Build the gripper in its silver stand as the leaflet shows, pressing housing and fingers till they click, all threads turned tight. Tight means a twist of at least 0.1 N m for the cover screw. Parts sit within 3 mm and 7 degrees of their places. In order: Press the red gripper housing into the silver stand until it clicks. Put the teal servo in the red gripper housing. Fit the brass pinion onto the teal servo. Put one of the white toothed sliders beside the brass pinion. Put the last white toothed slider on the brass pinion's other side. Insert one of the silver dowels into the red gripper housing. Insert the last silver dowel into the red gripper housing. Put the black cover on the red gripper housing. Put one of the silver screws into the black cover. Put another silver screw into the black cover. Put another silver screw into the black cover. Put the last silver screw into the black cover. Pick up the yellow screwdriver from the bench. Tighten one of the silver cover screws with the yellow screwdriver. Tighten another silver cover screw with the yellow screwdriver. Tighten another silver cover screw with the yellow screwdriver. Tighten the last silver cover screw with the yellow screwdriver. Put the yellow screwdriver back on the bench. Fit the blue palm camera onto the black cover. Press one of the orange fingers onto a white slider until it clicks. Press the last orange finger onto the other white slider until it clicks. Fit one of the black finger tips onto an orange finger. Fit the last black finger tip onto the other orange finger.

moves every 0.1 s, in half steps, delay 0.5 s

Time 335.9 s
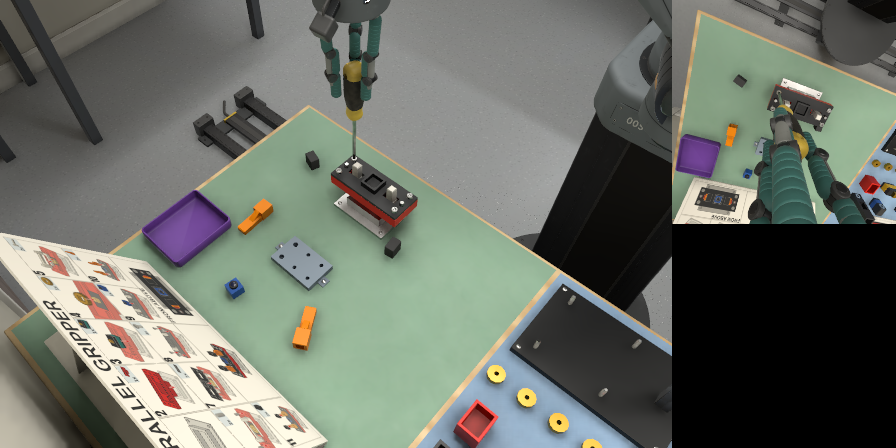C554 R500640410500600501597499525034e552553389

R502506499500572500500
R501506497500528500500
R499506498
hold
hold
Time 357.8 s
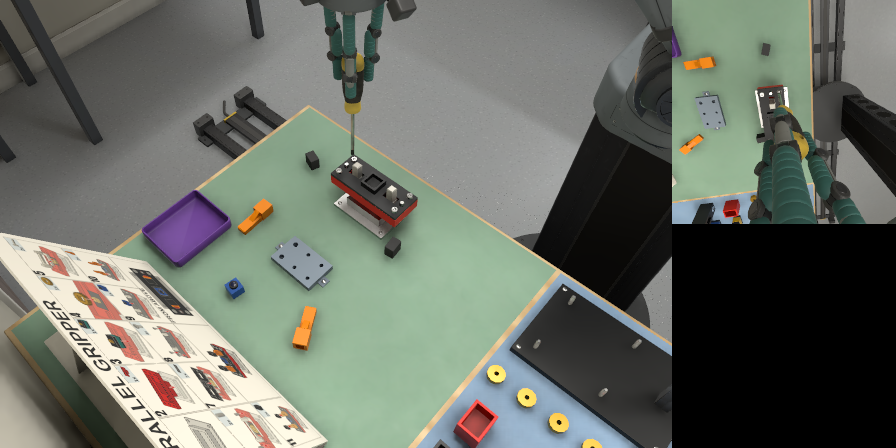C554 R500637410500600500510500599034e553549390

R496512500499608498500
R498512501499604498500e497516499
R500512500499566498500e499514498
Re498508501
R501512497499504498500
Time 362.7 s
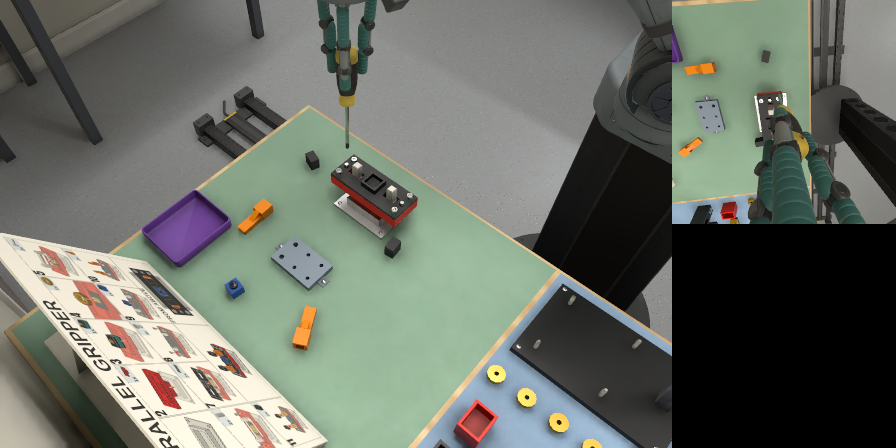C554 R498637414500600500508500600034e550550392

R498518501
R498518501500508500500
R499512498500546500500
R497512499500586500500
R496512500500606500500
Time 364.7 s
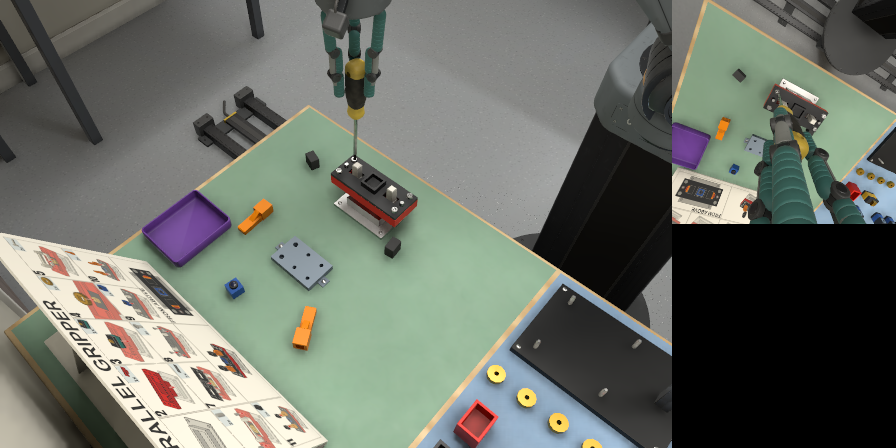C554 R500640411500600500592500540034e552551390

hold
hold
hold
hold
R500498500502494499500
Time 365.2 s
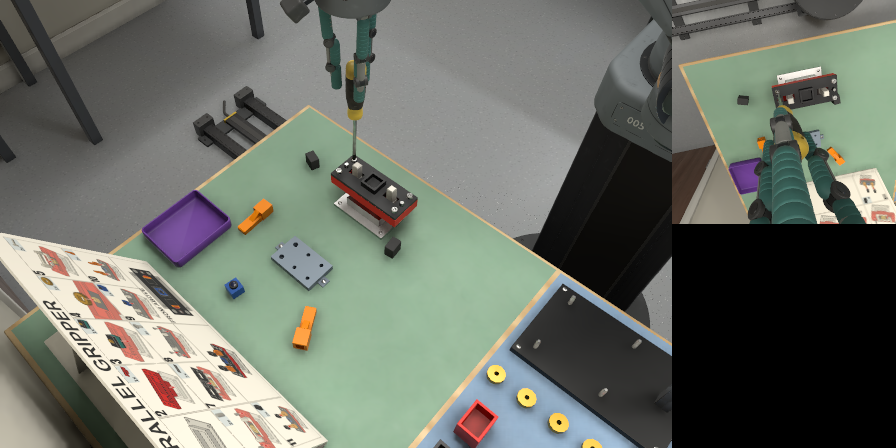C554 R500640411500600499598500481034e553553390

R499486498502482499500
R497482499502446499500
R497490503500412500500
R495498509500394500500
R492498512500392500500
R490496513500392500500
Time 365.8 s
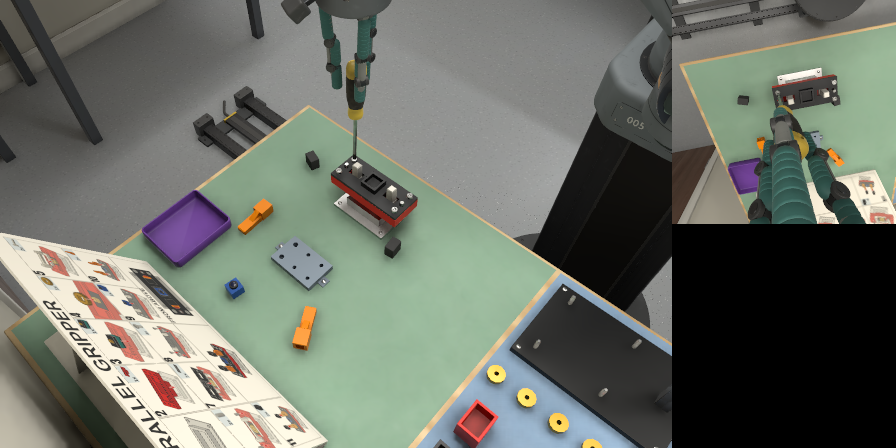C554 R500639411500600500599500484034e553553389

R493496514500392500500
R494498511500390500500
R495498509500398500500
R499500503500436500500
R500500500
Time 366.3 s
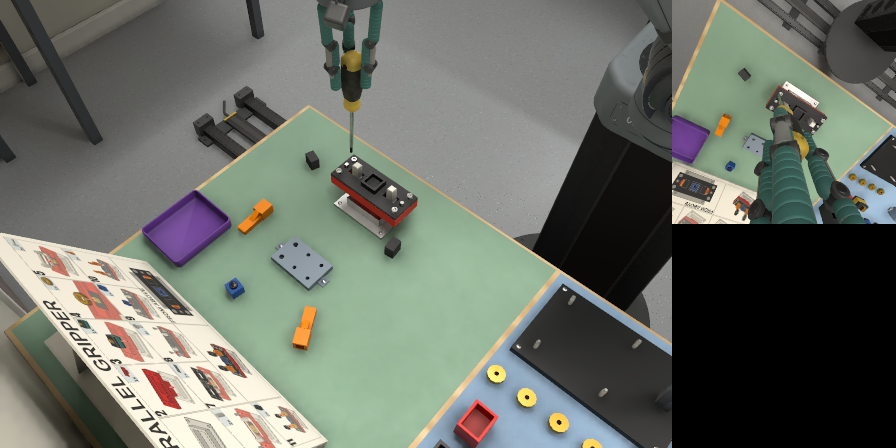C554 R499637412500600501577499564034e552551390

R500500500500496500500
hold
R501500502
hold
hold
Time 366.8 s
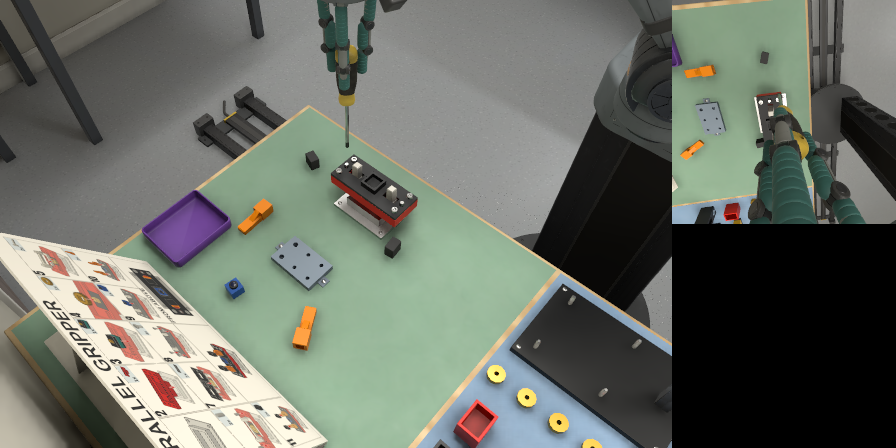C554 R497637414500600500509500600034e550549393

hold
hold
hold
hold
hold
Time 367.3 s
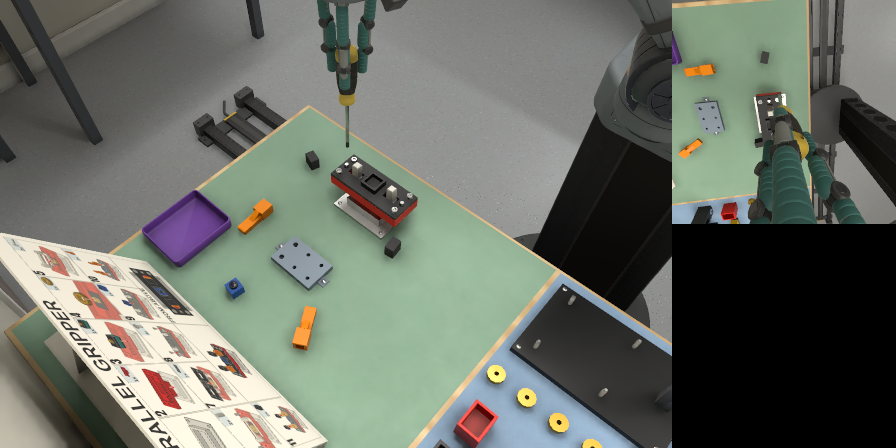C554 R498637415500600500509500600034e550549393

hold
R505500491500502500500
R513500484
R516502480500502500500
R516504480500502500500
R510508487
R502514495500502500500
R500518500
R498516501500508500500
R500510500500546500500
R498510501500586500500
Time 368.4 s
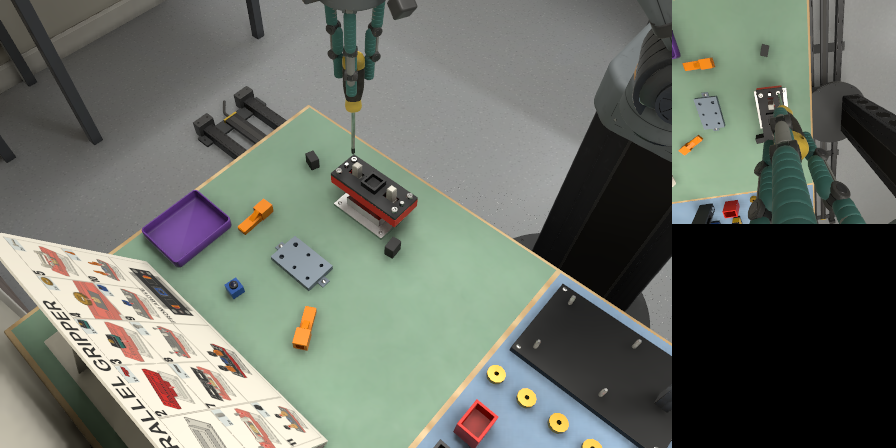C554 R500638411500600500510500599034e553548390

R498512501499608498500e499518498
R498512501499604498500
R497510499500566500500
R499510498500524500500
hold
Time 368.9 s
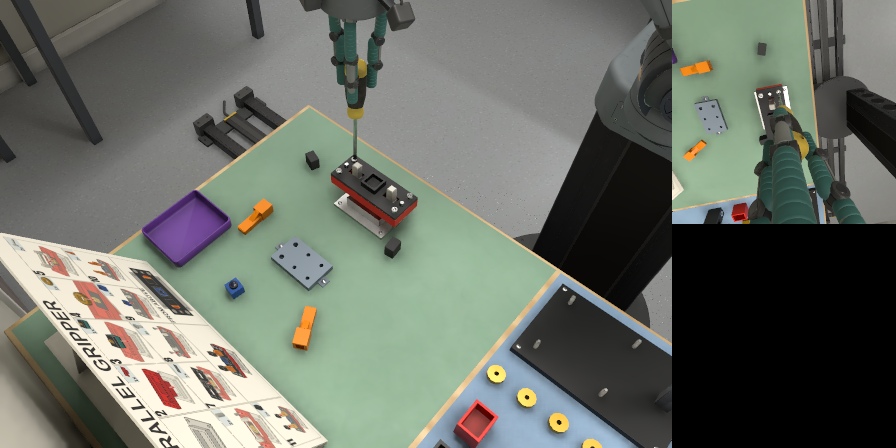C554 R501640410500600500524500597034e553549390

hold
hold
hold
hold
R499506498497544499500
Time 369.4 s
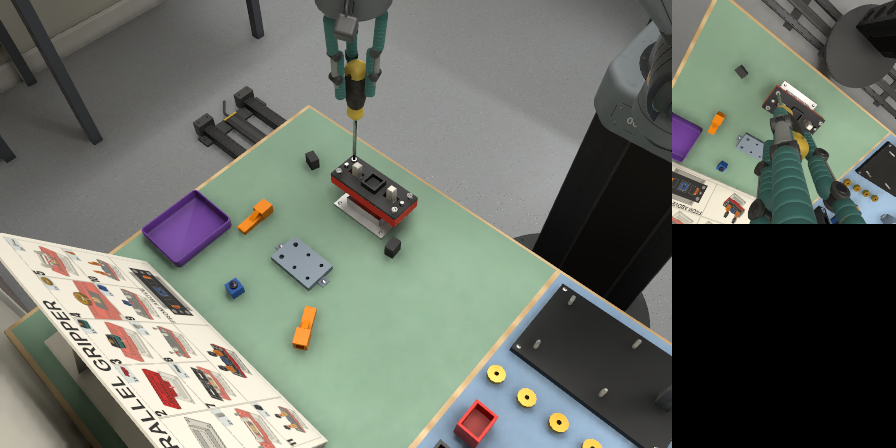C554 R500640411500600501580499560034e553551389

R499506498497588499500
R499504498499604498500
R499504498500598500500
R500504500498564501500
R500504500498526501500
hold
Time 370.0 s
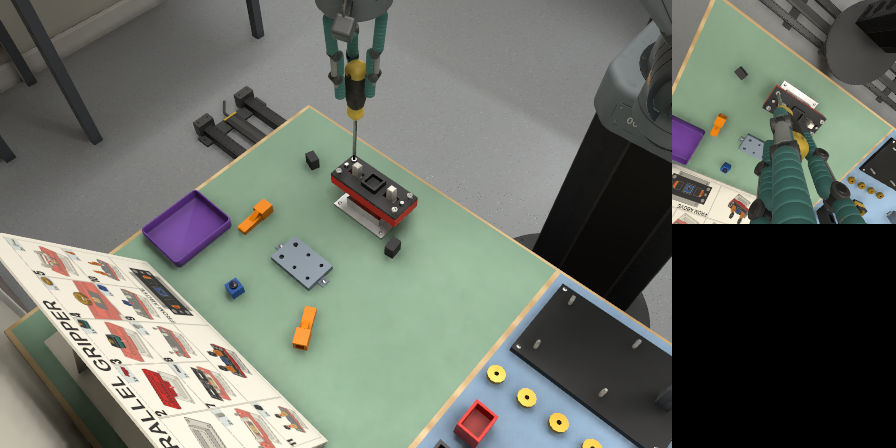C554 R500641411500600501587500550034e553551389

hold
hold
hold
hold
R498504501500550500500
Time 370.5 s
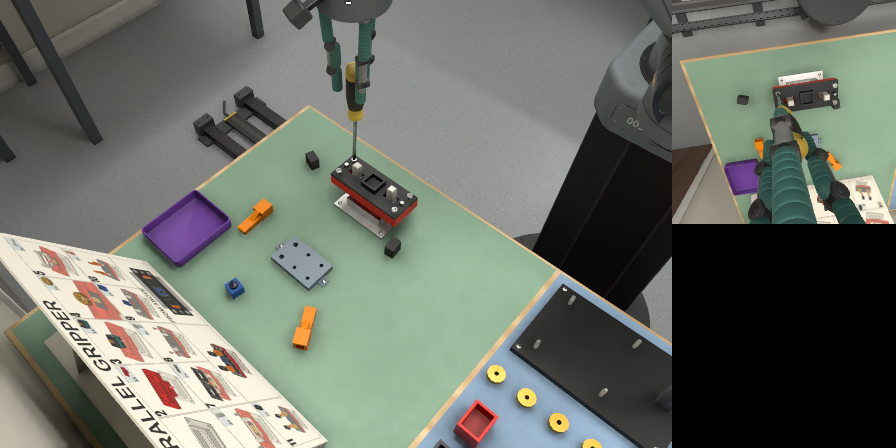C554 R500641411500600501599500486033e553553389

R498504501499590498500
R498504501498570501500
hold
R500504500501506502500
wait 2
R498504501500550500500
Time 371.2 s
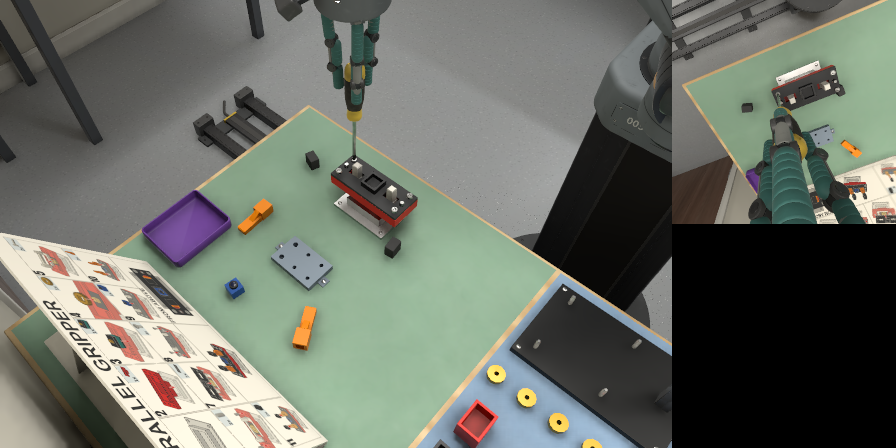C554 R500641411501600501589499455030e552553389

R499504503500590500500
R499504503500570500500
hold
hold
hold
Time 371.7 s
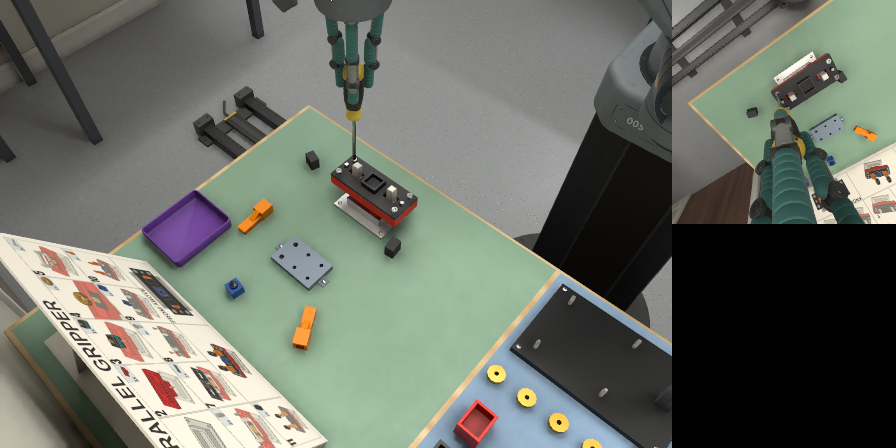C554 R500641411500600500584500445030e553553389

R500504500500492500500
R500502500500482500500
R500490500
R500478500500486500500
R497480499500452500500
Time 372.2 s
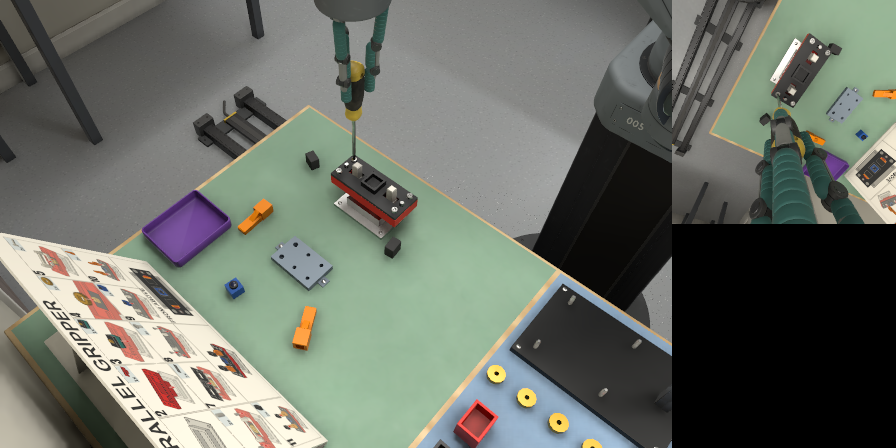C554 R500641411500600500554500416030e553554389

R495490498500412500500e496500500
R490498496500392500500
R484498494500388500500
R482496493501388502500
R480496493499388503500
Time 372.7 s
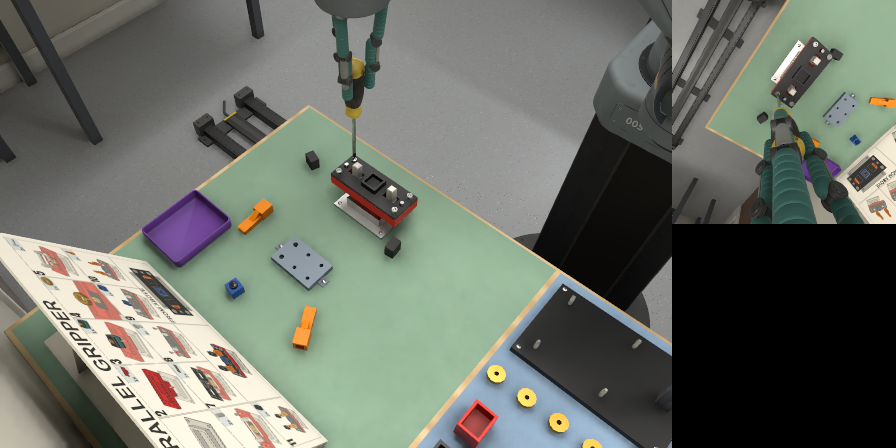C554 R500639411500600500562500422030e553553389

R480496493498388501500
R480496493500388500500
R481496495501388502500
R485496495501390502500
R490496496498388501500
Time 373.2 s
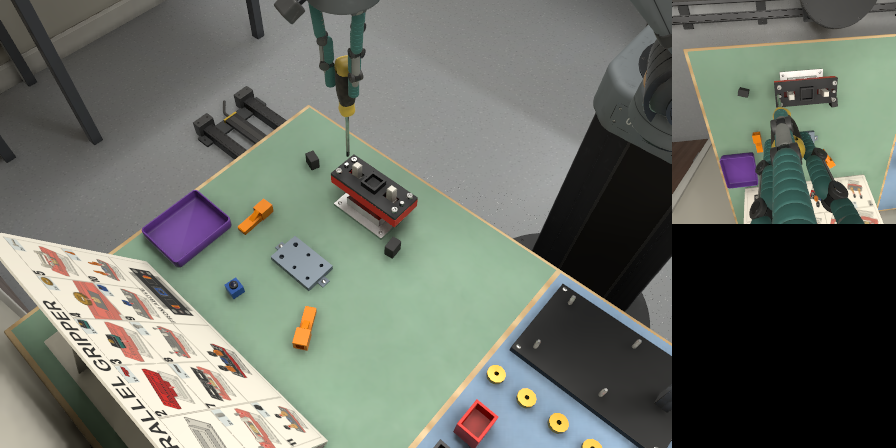C554 R497637410500600501600499504030e551552389

R493498499498396501500
R496500500500434500500
R500500500500476500500
hold
R500500500500500500500
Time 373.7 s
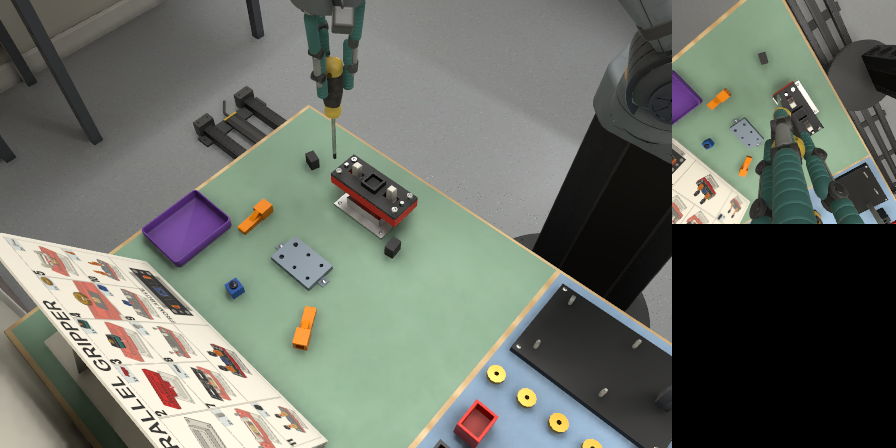C554 R492636408500600501548500588030e547551390

R502500499
R506502493
R512502486500502500500
R516504482500504500500
R515506483500504500500
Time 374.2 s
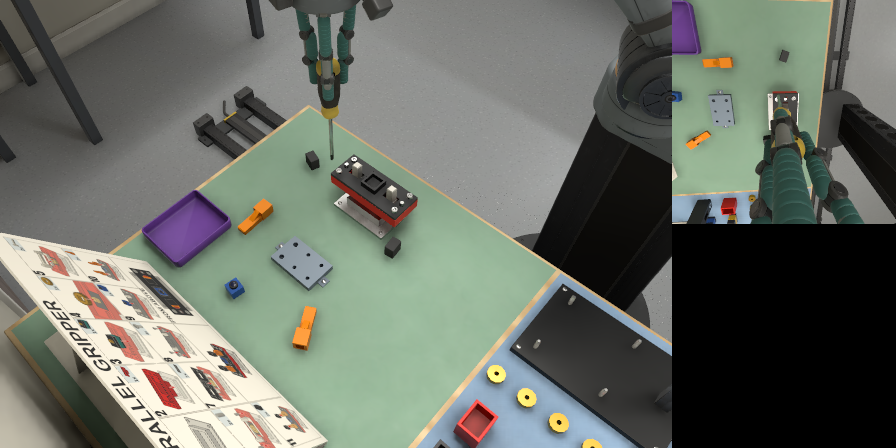C554 R491636408500600500499500600030e546550391

R509508490500504500500
R503508497500504500500
R500512500
R500514500500510500500
R499510498500548500500e498514494
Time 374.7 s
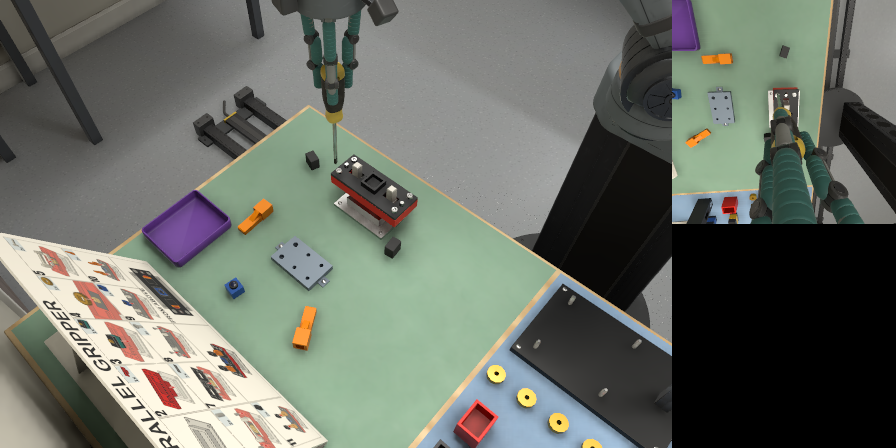C554 R493637405500600500501500600030e548549389

R499508498499592498500
R499508498501614497500
R499508498499618498500
R500508500499618498500
R500508500499618498500
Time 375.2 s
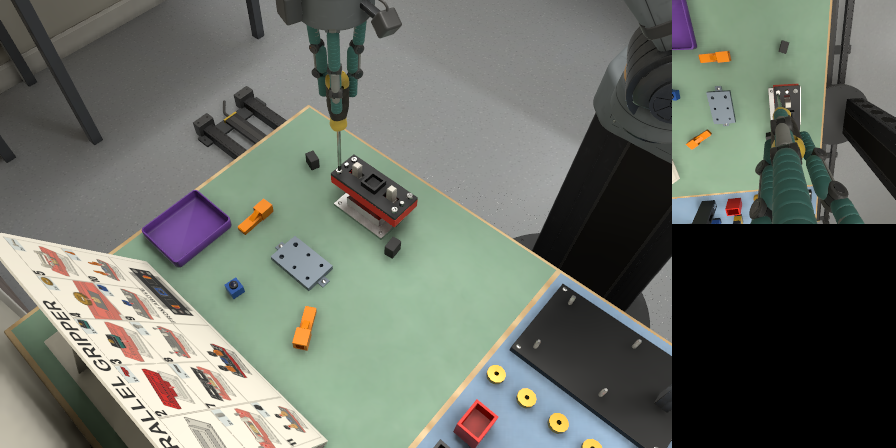C554 R494639404500600500506500600030e549549388

R500508500501620497500
R500508500501618497500
R500508500501618497500
R500508500499620498500
R503508501499620498500
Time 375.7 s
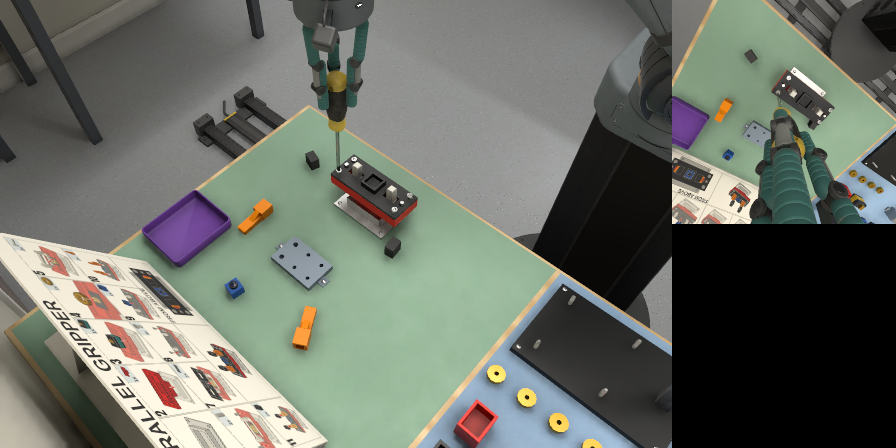C554 R494639404500600500585500552030e549552387

R502508499499610498500e499518498
R502508499498570496500
hold
hold
hold
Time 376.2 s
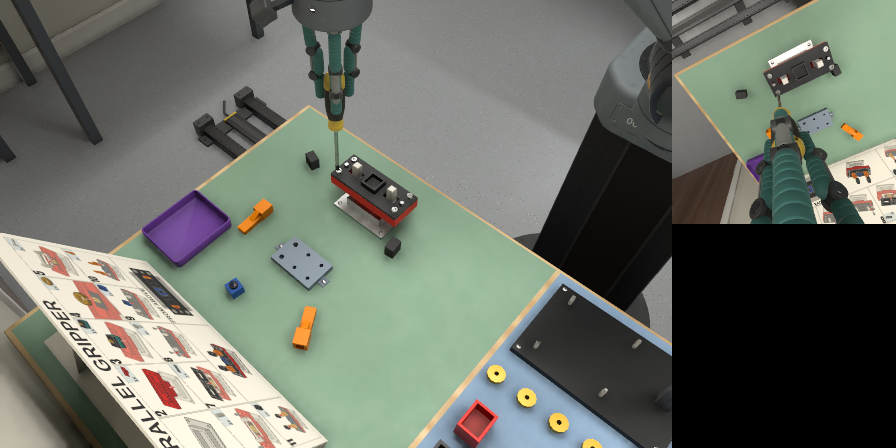C554 R494639404500600500585501448030e549554387

R500496500499494498500
R498488501501482497500
R496486502502444499500
R499492503500406500500
R500496504498388501500
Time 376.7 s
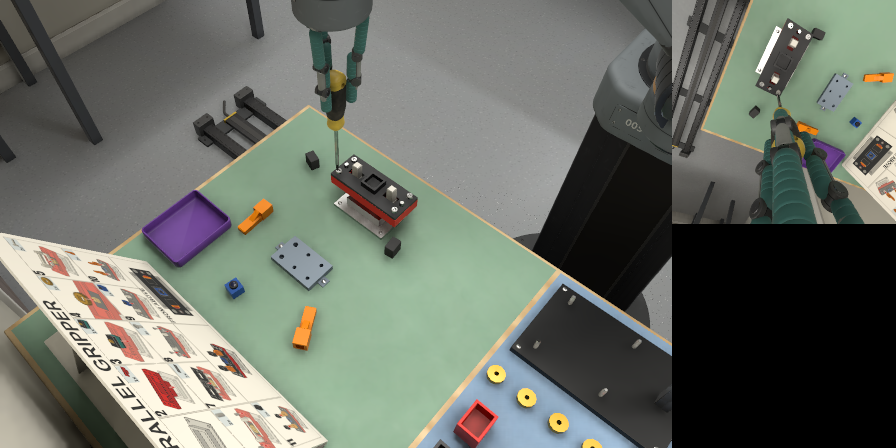C554 R494639404499600500547500412030e549556387

R496498506498384501500
R494498507500384500500
R496496506500384500500
R497496508500384500500
R496496510498384501500
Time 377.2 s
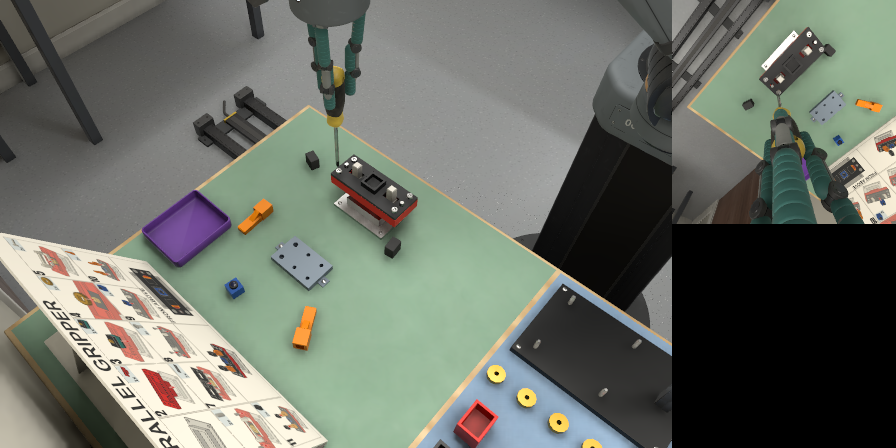C554 R493637404501600501578500437030e548555387

R495496509498384501500
R497498508498384501500
R498498505501384502500e499496503
R499498503501392502500
R501498502500432500500
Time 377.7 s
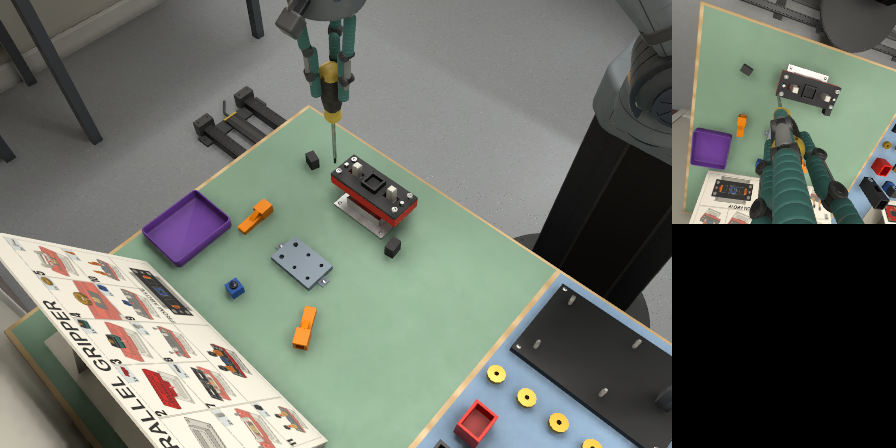C554 R492636406501600501592499539030e547552389

R500500500500474500500
hold
hold
R506502493
R512504486500502500500
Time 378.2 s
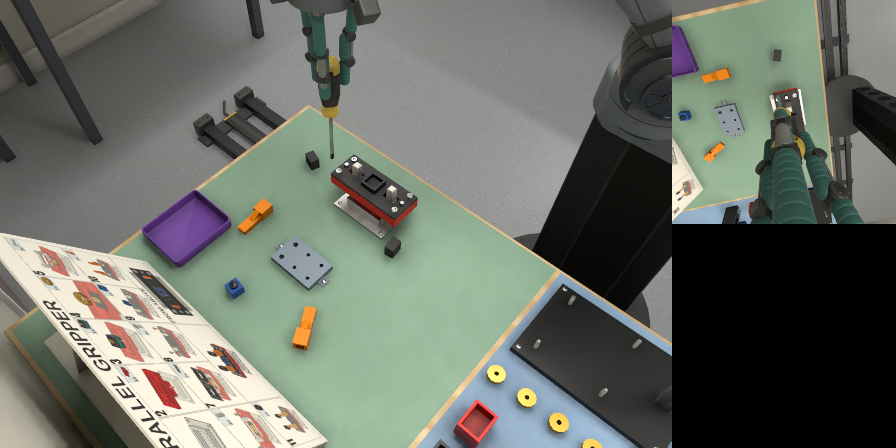C554 R491636408500600500511500599030e546550391

R514506481500504500500
R511506480
R506506489502504499500
R501508497
R501512502499502498500
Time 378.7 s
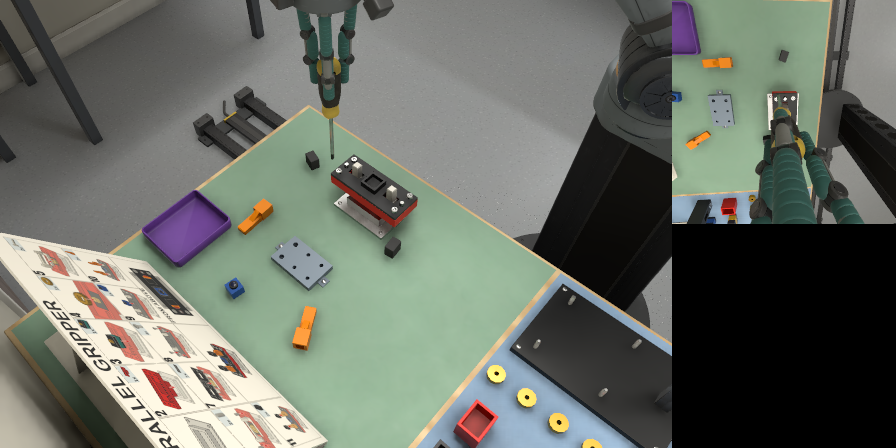C554 R492636407500600500500500600030e547550391

R500514500497508499500
R500510500500548500500
R501506497500592500500
R498502496500614500500
R498502496497618499500
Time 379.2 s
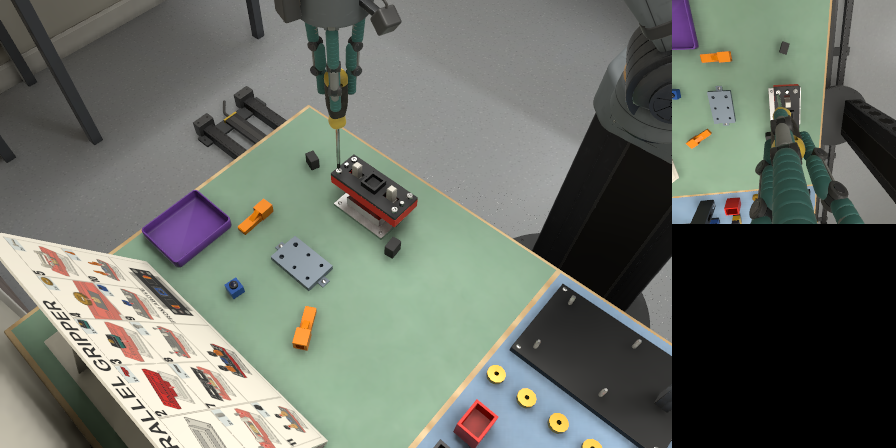C554 R494638404500600501503499600030e549549388

R497502499498616501500
R499502498498618501500
R497502499498618501500
R497502499498618501500
R497502499500618500500e502516495
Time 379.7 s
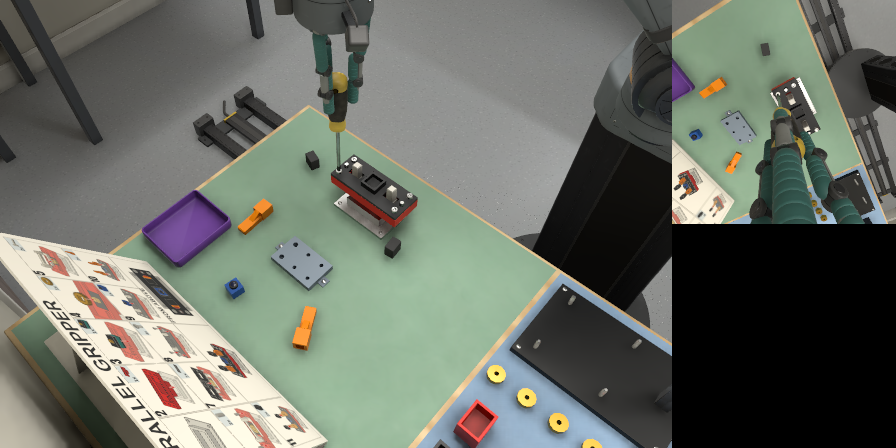C554 R494640404500600501556499583030e548551388

R497502499500618500500
R497502499501616502500
R498502501501608502500
R498502501500570500500
hold
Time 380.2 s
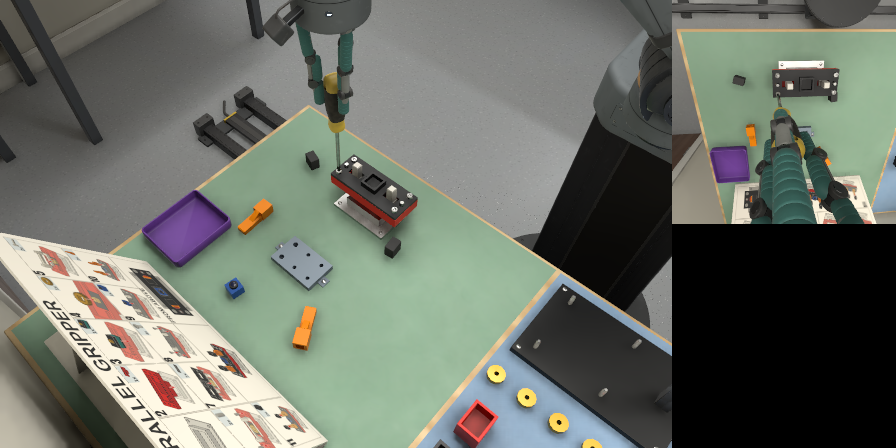C554 R494640404501600500599499488030e548553387

hold
hold
R501498502499494503500
R500496500499482503500
R500494500500442500500
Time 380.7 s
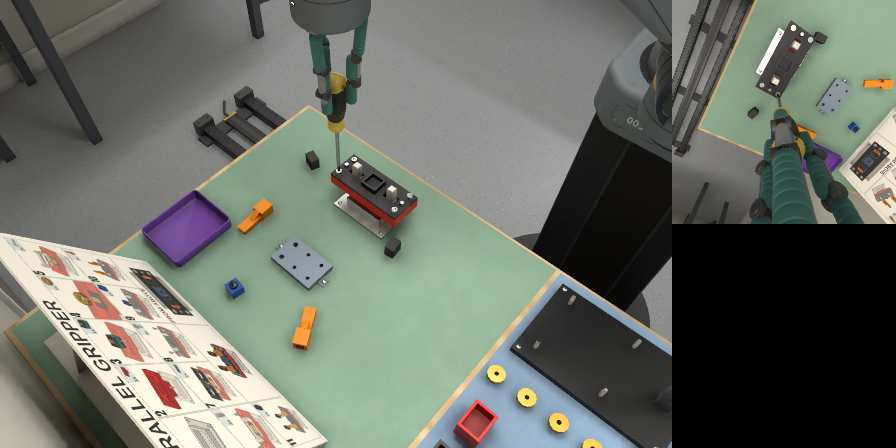C554 R493640404501600500549500413030e548556387

R497496499500402500500
R500500500500384500500
R500500500499382503500
R502498499499382503500
R502498499501382502500
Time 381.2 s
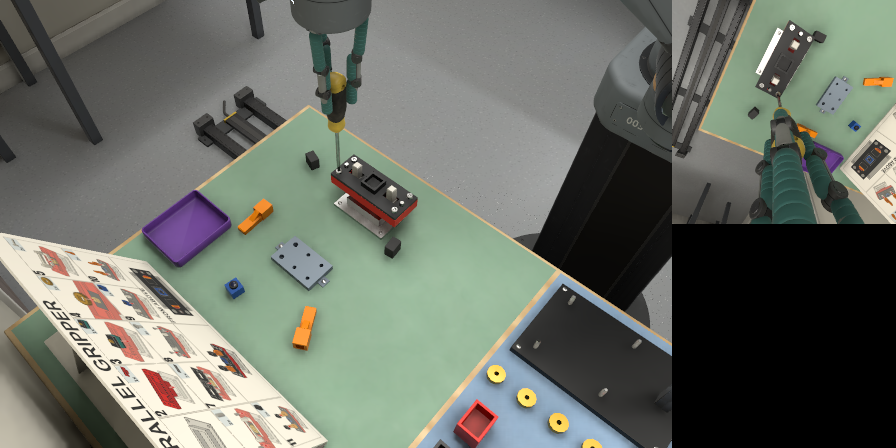C554 R494640404501600500552500415030e548556387

R500500500500382500500
R500500500500380500500
R501500502500382500500e499498503
R503500501500382500500
R503500501500380500500
